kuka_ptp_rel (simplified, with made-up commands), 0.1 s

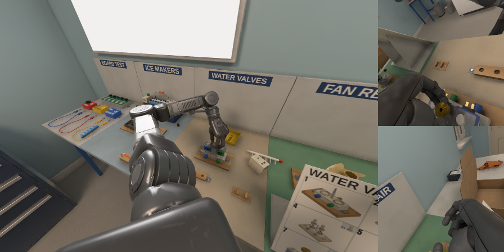R joints 79 12 -58 95 23 -84 120, 605 58 334, 49 66 -57, 80 -60 0, 19, tips 17 23 106, 17 71 108, 6 43 74, -10 40 66, -21 39 59. L joints -39 75 43 97 116 -90 -86, 282 479 103, 0 0 -100, -12 99 0, 18, tips 17 -30 124, 24 -62 125, 6 -65 125, -10 -41 57, -21 -40 52. Torso joints 295. Base. Head 72 38. Camera 35 87 578, 22 75 -62, 95 -30 -4

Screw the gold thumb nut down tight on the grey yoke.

R: PTP_REL {A1 -0.01, A2 0.05, A3 0.02, A4 0.06, A5 0.01, A6 -0.01, A7 0.00}
R: GRIP(19.5)
L: PTP_REL {A1 -0.24, A2 5.61, A3 -4.30, A4 -1.49, A5 2.46, A6 -1.39, A7 -10.07}
L: GRIP(2.9)
L: SET_thumb({thumb_x 0.2, thumb_y -1.6, thumb_z -1.0})
L: SET_little({little_x -0.5, little_y -1.0, little_z -1.1})
